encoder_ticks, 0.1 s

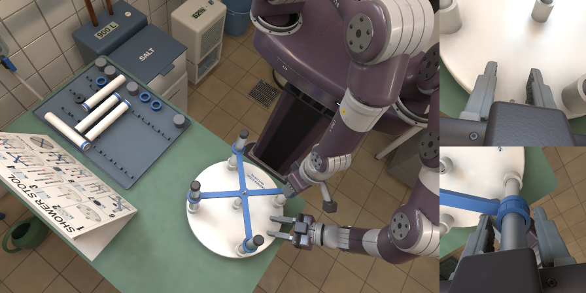R joints -52 46 30 92 0 12 166, 284 104 205, 0 0 -100, -92 40 0, 48. L joints 27 100 18 73 -89 -57 -13, 362 132 46, 30 -79 -53, -93 -36 0, 36. Torso joints 978. Base. Camera 648 16 968, -39 -18 -90, -60 79 10
1451,2575,2384,3096,2047,2184,3939,48,2352,3188,2252,2878,1041,1395,1899,36,978,0,0,2048

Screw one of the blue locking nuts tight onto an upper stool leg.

1451,2578,2384,3094,2045,2185,3923,48,2347,3191,2251,2875,1046,1403,1901,36,977,0,0,2048
